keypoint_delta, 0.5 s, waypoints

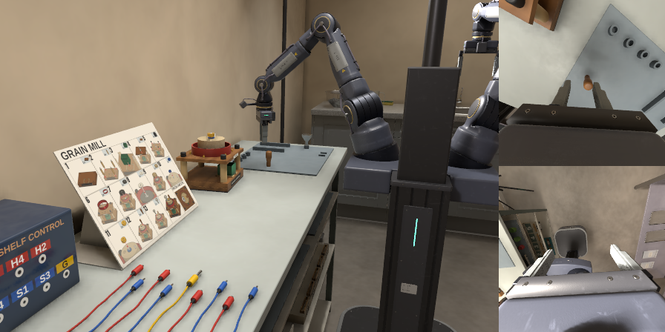R 890 75 1650, 0 100 0, 94 0 -35, 110. L 59 343 1668, 0 100 0, -14 0 99, 42. Base. Camera 474, 0 27 96, 100 0 0

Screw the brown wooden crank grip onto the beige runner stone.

R500500500499500499499500499 L524529521486499497515499505 B500500500
